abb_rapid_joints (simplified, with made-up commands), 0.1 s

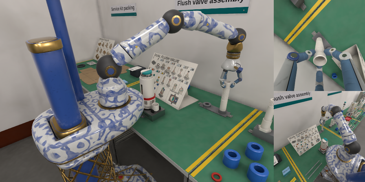R joints 21 56 -11 58 10 68 -140, 603 -272 184, -1 1 -100, -31 95 1, 27, tips 0 -21 146, 20 11 146, -19 11 146. Torso joints 586. Base. Camera -251 -637 593, 51 73 -45, 79 -61 -8
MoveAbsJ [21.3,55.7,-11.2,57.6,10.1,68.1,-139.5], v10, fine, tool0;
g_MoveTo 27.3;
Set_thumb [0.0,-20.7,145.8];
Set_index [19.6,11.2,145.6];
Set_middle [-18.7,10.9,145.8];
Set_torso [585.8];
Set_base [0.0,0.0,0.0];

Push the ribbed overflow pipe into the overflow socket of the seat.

MoveAbsJ [20.9,50.7,-11.5,62.1,9.7,68.6,-138.8], v200, fine, tool0;
g_MoveTo 12.3;
Set_thumb [0.0,-5.5,138.5];
Set_index [1.2,1.0,135.4];
Set_middle [0.4,-0.5,134.7];
